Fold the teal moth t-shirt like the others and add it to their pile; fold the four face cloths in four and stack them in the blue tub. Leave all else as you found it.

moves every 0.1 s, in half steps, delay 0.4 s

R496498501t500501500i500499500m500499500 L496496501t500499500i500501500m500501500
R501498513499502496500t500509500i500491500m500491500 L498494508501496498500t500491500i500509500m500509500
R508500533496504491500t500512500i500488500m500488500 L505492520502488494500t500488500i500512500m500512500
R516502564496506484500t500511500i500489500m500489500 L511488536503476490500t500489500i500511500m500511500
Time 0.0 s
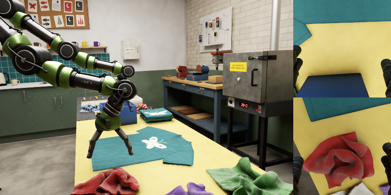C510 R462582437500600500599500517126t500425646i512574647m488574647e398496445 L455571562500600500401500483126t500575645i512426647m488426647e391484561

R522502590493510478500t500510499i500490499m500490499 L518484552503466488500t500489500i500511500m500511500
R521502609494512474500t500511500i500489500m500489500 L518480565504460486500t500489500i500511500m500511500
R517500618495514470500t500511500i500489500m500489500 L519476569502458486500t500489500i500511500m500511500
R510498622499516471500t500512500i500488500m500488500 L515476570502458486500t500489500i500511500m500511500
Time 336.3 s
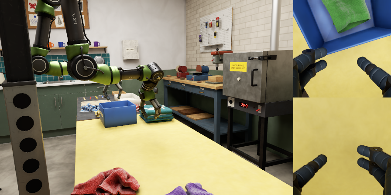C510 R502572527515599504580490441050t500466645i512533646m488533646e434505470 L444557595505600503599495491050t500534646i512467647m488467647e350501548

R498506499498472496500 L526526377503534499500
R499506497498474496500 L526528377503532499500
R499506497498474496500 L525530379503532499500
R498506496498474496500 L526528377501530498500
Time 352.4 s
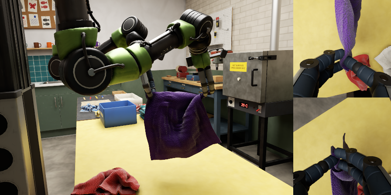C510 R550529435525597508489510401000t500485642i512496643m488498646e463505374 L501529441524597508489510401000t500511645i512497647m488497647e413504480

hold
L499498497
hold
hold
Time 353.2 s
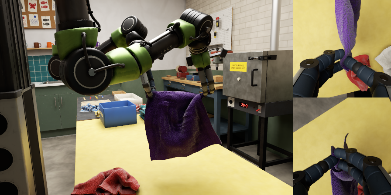C510 R550529434525597507489510401000t500485642i512496643m488498646e463505374 L501529441525597508489511401000t500511645i512497647m488497647e413504480

hold
hold
hold
hold
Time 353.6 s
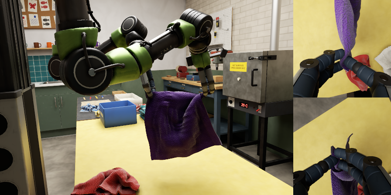C510 R550529434525597507489510401000t500485642i512496643m488498646e463505374 L500529440525597508489511401000t500511645i512497647m488497647e413504480

hold
hold
hold
hold
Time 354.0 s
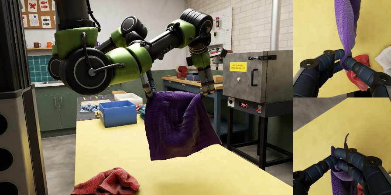C510 R550529434525597507489510401000t500485642i512496643m488498646e463505374 L500529440525597508489511401000t500511645i512497647m488497647e413504480

hold
hold
hold
hold
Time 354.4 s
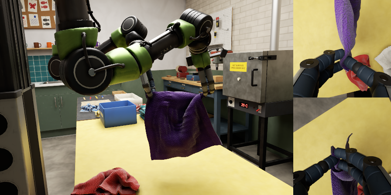C510 R550529434525597507489510401000t500485642i512496643m488498646e463505374 L500529440525597508489511401000t500511645i512497647m488497647e413504480

hold
hold
hold
hold
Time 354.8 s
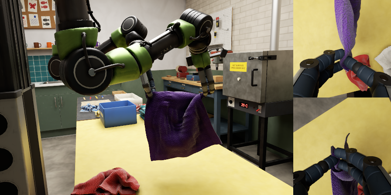C510 R550529434525597507489510401000t500485642i512496643m488498646e463505374 L500529440525597508489511401000t500511645i512497647m488497647e413504480

hold
hold
hold
hold
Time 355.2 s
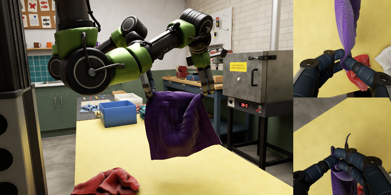C510 R550529434525597507489510401000t500485642i512496643m488498646e463505374 L500529440525597508489511401000t500511645i512497647m488497647e413504480

hold
hold
hold
hold
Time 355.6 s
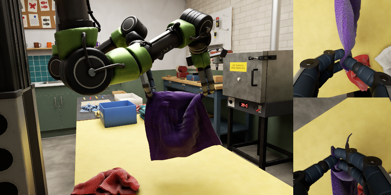C510 R550529434525597507489510401000t500485642i512496643m488498646e463505374 L500529440525597508489511401000t500511645i512497647m488497647e413504480

hold
hold
hold
hold
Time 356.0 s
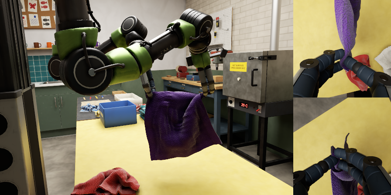C510 R550529434525597507489510401000t500485642i512496643m488498646e463505374 L500529440525597508489511401000t500511645i512497647m488497647e413504480

hold
hold
hold
B500504501
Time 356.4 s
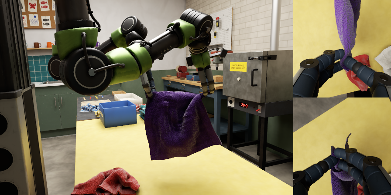C510 R550529434525597507489510401000t500485642i512496643m488498646e463505374 L500529440525597508489511401000t500511645i512497647m488497647e413504480

B500512504
B500522507
B500531511
B500539513
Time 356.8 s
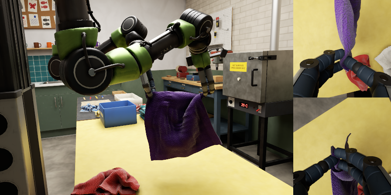C510 R550529435525597508489510401000t500485642i512496643m488498646e463505374 L500529441525597508489511401000t500511645i512497647m488497647e412504481

B500547516
B499553518
B499558520
B499562521
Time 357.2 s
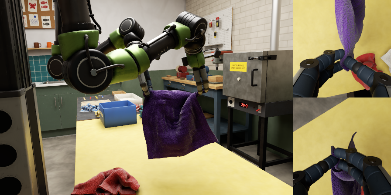C510 R546529450524597508492511401000t500485642i512496643m488498646e461505387 L496529454524597509492511401000t500511645i512497647m488497647e407504492

B499565522
B499566522
B499566523
B499565522
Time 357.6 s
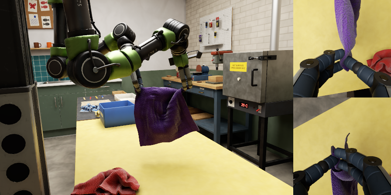C510 R538529476524597509497510401000t500485642i512496643m488498646e456505405 L488529478524597510497511401000t500511645i512497647m488497647e398504508

B499562521
B500558520
B500553519
B500547516
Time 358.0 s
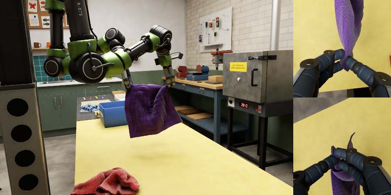C510 R523529515523597511504510401000t500485642i512496643m488498646e446505441 L473529513523597511504510401000t500511645i512497647m488497647e380504539

B499539513
B500531510
B500522508
B500512504
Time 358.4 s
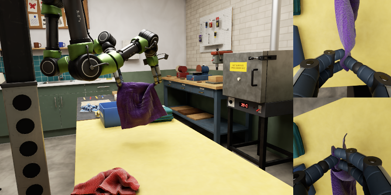C510 R510529542523597512510510401000t500485642i512496643m488498646e438505464 L460529538523597512510510401000t500511645i512497647m488497647e366504558

hold
hold
hold
hold
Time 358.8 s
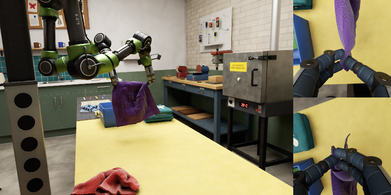C510 R504529554522597513512510401000t500485642i512496643m488498646e433505474 L454529549523597513512510401000t500511645i512497647m488497647e360504567

hold
hold
hold
hold
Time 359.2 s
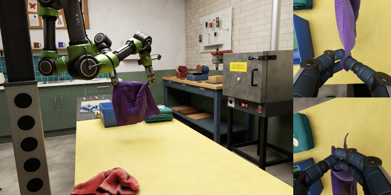C510 R505529553522597513512511401000t500485642i512496643m488498646e433505474 L455529547522597513512511401000t500511645i512497647m488497647e360504566

R489506495500506500500 L489506505500506500500
R481516492498512499500 L478516514499512502500
R466528489497522500500 L463528525497522500500
R457536485497526500500 L451538529496526502500
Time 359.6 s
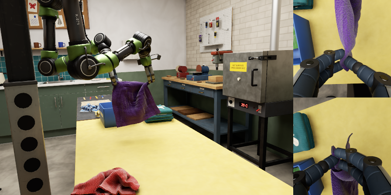C510 R504529554522597513512510401000t500485642i512496643m488498646e433505474 L454529548522597513512510401000t500511645i512497647m488497647e360504566

R459544471497524505500 L456544511495524504500
R469550457497518505500 L466550486497518505500
R481552443497512508500 L480550462497512508500
R490552434499508509500 L489550449499508509500
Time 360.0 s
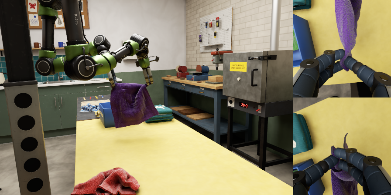C510 R501532552523597510504509401000t500485642i512496643m488498646e431505472 L451532551523597510504510401000t500511645i512497647m488497647e357504566

R492548431 L494548439501504508500
R493546429501502506500 L493546434503502507500
R493544429504500505500 L492544431504500505500
R492544428504500505500 L490542430
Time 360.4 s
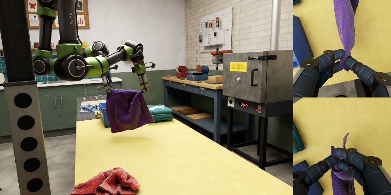C510 R496540545520598506494507400000t500485642i512496643m488498646e424505465 L445540548520598506493507400000t500511645i512497647m488497647e351503566

R490544430504500505500 L490542430502498504500
R492544431502500504500 L490544430502500504500
R494544432502500504500 L492546431502500504500
R495546431503498502500 L494548432502500504500
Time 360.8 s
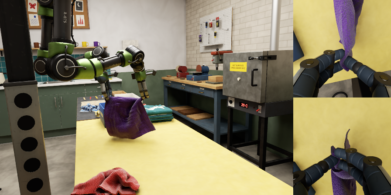C510 R495548533517598507492508401000t500485642i512496643m488498646e417504460 L445549537516598507492509401000t500511645i512497647m488497647e353503569

R495550433503498502500 L493550434502500504500
R494552435502500504500 L494550435502500504500
R493552437502500504500 L494550435502500504500
R493552437504500505500 L493552437502500504500
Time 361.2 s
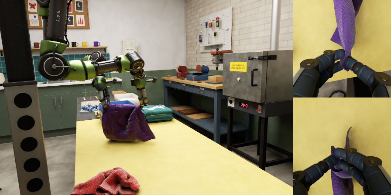C510 R494556521514599509492510401000t500485642i512496644m488498646e409503459 L444556526514599509492511401000t500511645i512497647m488497647e357504571

R493552437 L493552437502500504500
R495554438502500504500 L493554437502500504500
R495554438502500504500 L492554438502500504500
R495554438503500502500 L494554439503498502500
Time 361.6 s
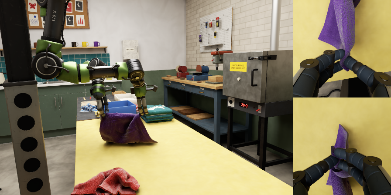C510 R493566509511599511493512401000t500485642i512496644m488498646e403502462 L443566513511599512492513401000t500511645i512497647m488497647e365505570

R494556439503500502500 L494556439
R492556441 L494556439502500501500
R494558442503500502500 L492556441503500502500
R494558442506500502500 L493556444506500502500
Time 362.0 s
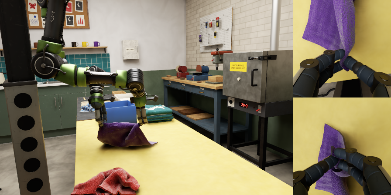C510 R492575498509599513493514401000t500485642i512496644m488498646e402502468 L442576503509599514493515401000t500511645i512497647m488497647e372505566

R495554448509498501500 L494554449509500501500
R495550455509498501500 L495550455509500501500
R497540466507498500500 L497540466507500500500
R497530476506500502500 L496530475504498501500
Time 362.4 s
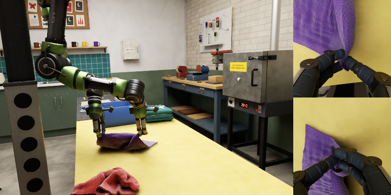C510 R491584490508598516493516402000t500485642i512496644m488498646e404502471 L441584494508598516493517402000t500511645i512497647m488497647e377505561

R496516488 L496518488
L496506495502500501500
hold
hold
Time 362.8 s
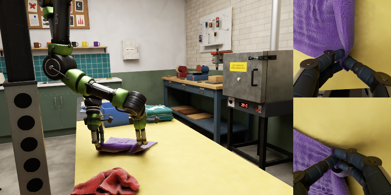C510 R491593482507597521494522403000t500485642i512496644m488498646e412504475 L440593486507597522493522403000t500511645i512497647m488497647e384504552

hold
L499500502498500499500
hold
hold
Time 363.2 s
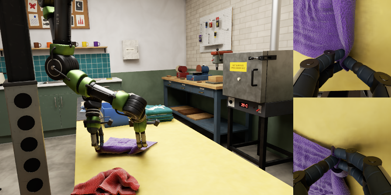C510 R491594481507597522493522403000t500485642i512496644m488498646e412504475 L440594485506597522493523403000t500511645i512497647m488497647e385503551

hold
hold
hold
hold
hold
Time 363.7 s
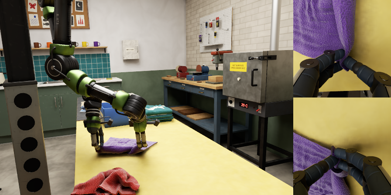C510 R491594481507597522493522403000t500485642i512496644m488498646e412504475 L440594485507597522493522403000t500511645i512497647m488497647e385504551

R498498499t500516493i500490494m500486491 Lt500479489i500518490m500516491
R498498499498500499500t500504499i500507500m500504498 L497498500t500494496i500501496m500499497
R498496499497500500500t500489503i500521503m500522501 L497496500497500500500t500513500i500483499m500481500
Rt500483503i500527503m500528501 Lt500520501i500477499m500479500
R497496500497500500500t500480504i500527502m500528501 L498496499497500500500t500523502i500475500m500474500
R497496500497500500500t500490501i500520500m500517500 L497496498497500500500t500513501m500484500
R497496500497500500500i500511500m500508500 L497496498t500504500i500492500m500492500
R498494499497500500500i500504500m500502500 L496496499497500500500
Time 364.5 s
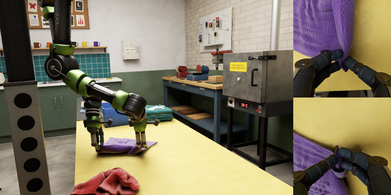C510 R491594481507598521493522403009t500482643i512507645m488509646e412504475 L440594485507598521493521403009t500515644i512490646m488489646e385504551

R497494500497500500500 L496496499497502500500
R497494500496500499500 L497496500m500501500
L498494499496500499500
R500496500497502500500
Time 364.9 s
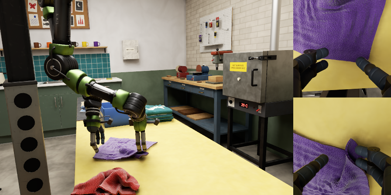C510 R490593481506598520493520402045t500468645i512530646m488530646e412504475 L440593485506598520493520402045t500532645i512470646m488469646e385504552

R500496500497502500500 L497496498496500499500
R500492500 L497494498
R499480502494500501500 L497480500494502501500
R499464504493500500500 L498464506493500503500
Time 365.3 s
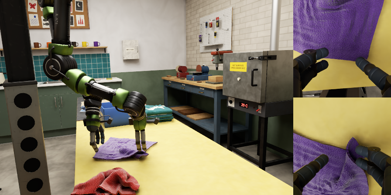C510 R490593481506598518493518402045t500468645i512530646m488530646e411504475 L440593485506598517493518402044t500531645i512470646m488470646e384504553

R502444511489500502500 L500444514489500502500
R503432519487502501500 L501432523489502502500
R509438533489506502500 L505438542489504502500
R512452545490512500500 L510454563490508500500
